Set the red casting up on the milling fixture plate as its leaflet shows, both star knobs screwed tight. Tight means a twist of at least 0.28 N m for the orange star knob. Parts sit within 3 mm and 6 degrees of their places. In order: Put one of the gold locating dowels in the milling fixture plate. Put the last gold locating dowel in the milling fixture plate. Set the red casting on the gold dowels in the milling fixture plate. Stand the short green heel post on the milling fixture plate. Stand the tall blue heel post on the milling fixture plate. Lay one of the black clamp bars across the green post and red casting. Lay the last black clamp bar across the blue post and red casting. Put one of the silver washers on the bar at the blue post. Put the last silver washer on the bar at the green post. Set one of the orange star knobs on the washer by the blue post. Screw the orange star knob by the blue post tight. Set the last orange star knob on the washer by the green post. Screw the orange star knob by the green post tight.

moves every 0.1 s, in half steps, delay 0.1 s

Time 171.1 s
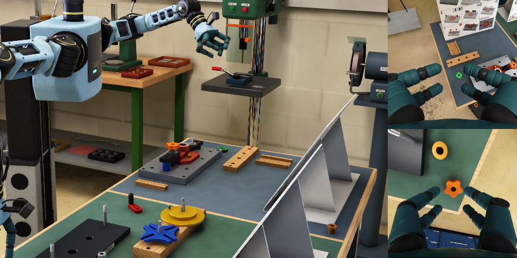C517 R406644500502600500488500401038t519473631i519527631m481527631r481473631e387557568 L527577743554567449431500428029t519523609i519477609m481477609r481522609e439565815

hold
hold
hold
hold
R502498504
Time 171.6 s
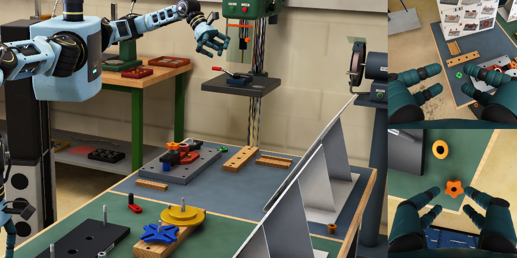C517 R406644500500600501488501401038t519473631i519527631m481527631r481473631e388558567 L527577743554567449431500428029t519523609i519477609m481477609r481522609e439565815

R504498508
R503498510
hold
hold
hold
